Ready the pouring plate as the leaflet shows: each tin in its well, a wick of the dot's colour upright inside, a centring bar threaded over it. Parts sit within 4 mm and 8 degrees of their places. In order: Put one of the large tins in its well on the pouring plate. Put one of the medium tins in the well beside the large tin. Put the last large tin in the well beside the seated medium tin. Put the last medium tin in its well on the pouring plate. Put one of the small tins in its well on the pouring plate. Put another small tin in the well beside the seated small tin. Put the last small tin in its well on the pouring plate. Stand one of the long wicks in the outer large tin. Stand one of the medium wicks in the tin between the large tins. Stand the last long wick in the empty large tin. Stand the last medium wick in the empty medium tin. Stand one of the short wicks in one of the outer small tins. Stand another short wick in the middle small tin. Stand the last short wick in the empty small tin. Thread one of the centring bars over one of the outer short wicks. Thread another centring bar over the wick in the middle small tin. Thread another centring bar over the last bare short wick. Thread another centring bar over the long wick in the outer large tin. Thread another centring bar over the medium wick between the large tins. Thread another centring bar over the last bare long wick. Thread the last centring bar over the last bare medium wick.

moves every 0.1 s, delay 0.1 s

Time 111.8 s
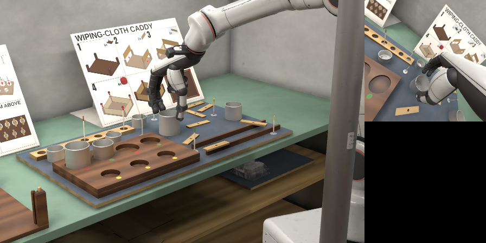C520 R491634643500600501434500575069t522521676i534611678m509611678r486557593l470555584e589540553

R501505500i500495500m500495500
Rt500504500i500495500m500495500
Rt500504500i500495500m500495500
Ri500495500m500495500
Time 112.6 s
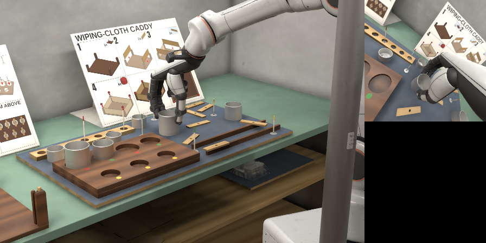C520 R491636643500600500434500575055t521527677i534602678m509602678r486557593l470555584e588540554

R501491499t501511498i499496499m500496498l501500496
R498483495t501509499m500496499r500500496l501501496
R494477488t501510499i500494500m500495499r500500496l501501496
R486476475i500494499r500501496
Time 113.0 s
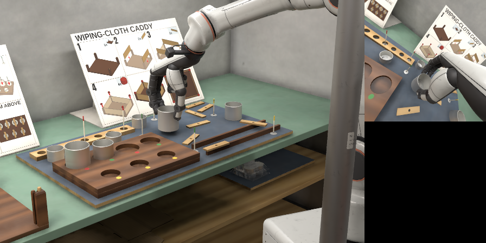C520 R490632642500600501434500575053t522529676i533603678m509602678r486557589l470556580e589539553

R479480463r500501496l500501497
R474487456r500501496l500501497
R473492455
R473495454r499501496l500501497
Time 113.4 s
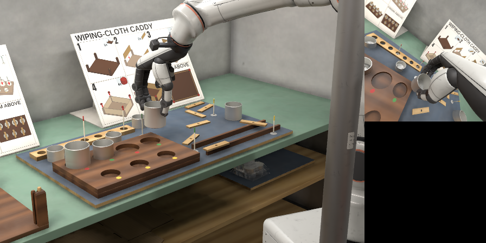C520 R480625626500600501434499575053t522528677i534602678m509602678r486558583l470557576e591539549

R474496455
R475499456
R478503462r500502498l500501499
R484508473
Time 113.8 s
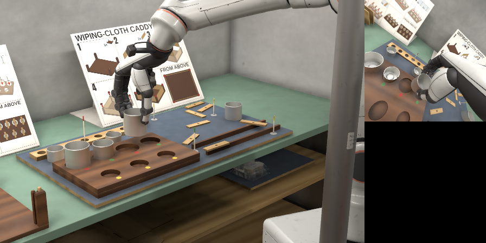C520 R469624607500600501434499575053t522528677i534602678m509602678r486559580l469558573e589539547

R491511484
R497509493
R501505498
R501502500
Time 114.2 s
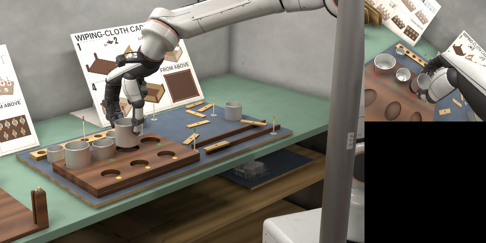C520 R465628601500600501434500575052t522528677i534602678m509602678r486560579l469559572e586539546

hold
hold
hold
R502500500
R502501500
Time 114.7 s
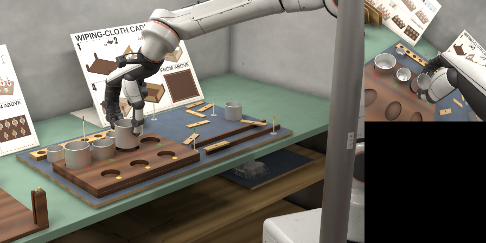C520 R465628601500600500434500575052t522528677i534602678m509602678r486560579l469559572e586539547

R501503500
R501504500
R501507500
R502508500
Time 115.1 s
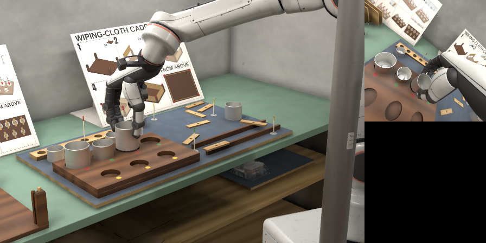C520 R465630601500600500434500575052t522528677i534602678m509602678r486560579l469559572e586539547

R501508500
R501504500
R501501500
hold
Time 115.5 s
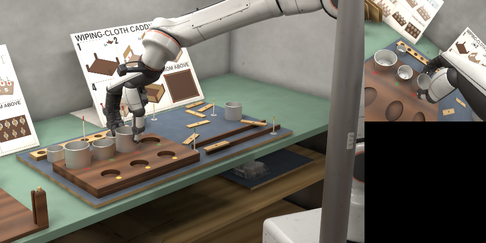C520 R465633601500600500434500575053t522528677i534602678m509602678r486560579l469559572e585540547

R501499500
hold
Rt501508499i499496500m500497499
Rt500503500i500499500m500499500
R501500500t500499500i500501500m500501500
Rt500499500m500501500
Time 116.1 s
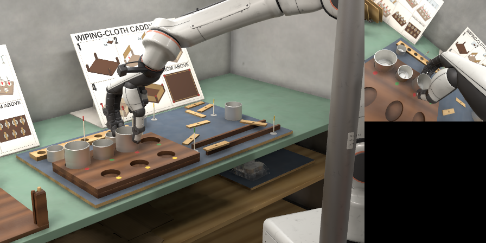C520 R465633601500600500434500575054t522528677i534603678m509602678r486560579l469559572e585540547

Rt500498500i500502500m500502500
Rt500498500i500502500m500503500
Rt500495500i500505500m500505500r500499502l500499502
Rt500497500r500496504l500500504
R501498500t500499500m500503500r500498509l501497507
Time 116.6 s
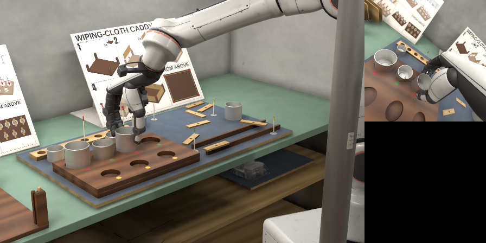C520 R465634601500600500434500575060t522525677i534606678m509606678r486560580l469559573e585540547

R501491500r500499506l501499504
R501482500t500502500i500499500m500499500r500500504l501498507
R503469501r500500503l501498504
R506462505m500499500l501498504
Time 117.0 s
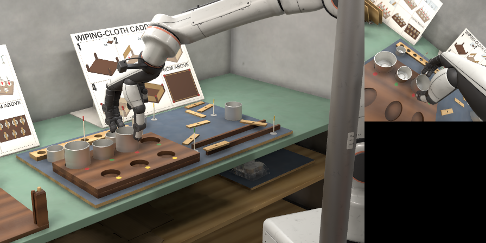C520 R465630601500600501434500575064t522524677i534609678m509609678r486558588l469557580e586539547

R518468517500501500500r500500503l501500502
R530484529499502500500r500500503
R537497535499503500500r500500503l500500501
R539502537500503500500
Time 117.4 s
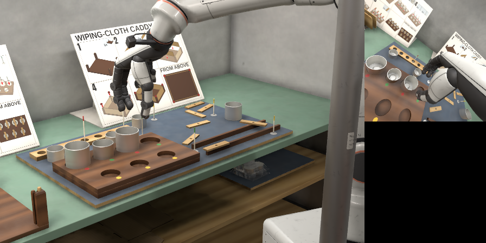C520 R472618607500600500435500576062t522525677i534608678m509608678r486557591l470556584e592538545

R539504537500503500500
R538504537501503499500
R539505538501503499500r500500501
R539504537501503500500
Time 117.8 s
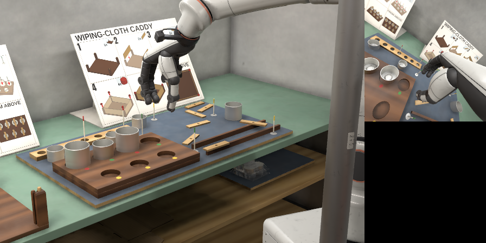C520 R489620624499600500438500579062t522525677i534608678m509608678r486557593l469555584e598538544

R539504537501503500500
R539504536501503499500
R539504537501503499500
R539504537
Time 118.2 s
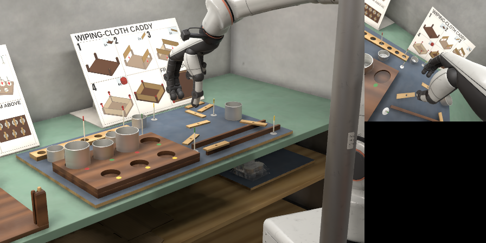C520 R505622640499600500441500581062t522525677i534608678m509608678r486557594l469555584e600538543

R539505538501503499500
R539504538501503499500
R538504536500503500500
R538504537501503500500
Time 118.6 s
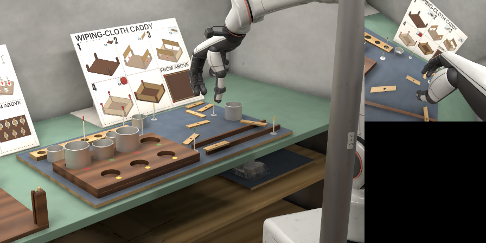C520 R522624656500600500444500583062t522525677i534608678m509608678r486557594l469555584e599538546

R535507534501503499500
R531510529501503499500
R521513519
R511515509
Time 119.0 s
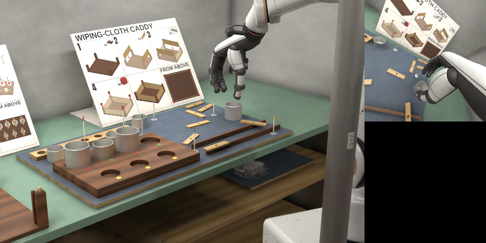C520 R537627671499600500448500585062t522525677i534608678m509608678r486557594l469555584e597539552

R503511502
R501506500
R500502499
hold
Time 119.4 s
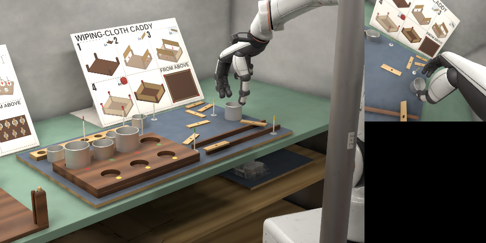C520 R540632674500600500448500585062t522525677i534608678m509608678r486557594l469555584e597539555

hold
hold
hold
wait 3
R500506499
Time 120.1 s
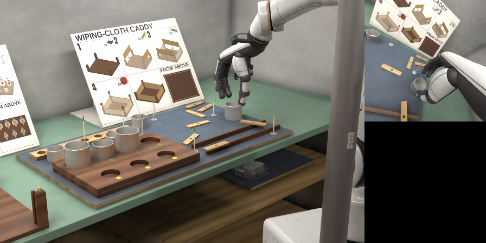C520 R540632673500600500448500585062t522525677i534608678m509608678r486557594l469555584e597539554

R500513499
R500516499
R501514499t500503500i499497500m500497500
R501509499t500505500i499495500m500495500
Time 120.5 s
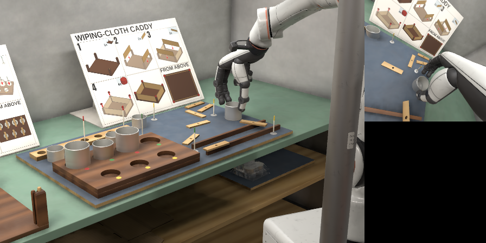C520 R540638673500600500448500585062t522525677i534608678m509608678r486557594l470555584e596539556

R501505499t500505500i500495500m500495500
Rt500505500i500495500m500495500
Rt499505500i500495500m500495500
Rt499505500i500495500m500495500
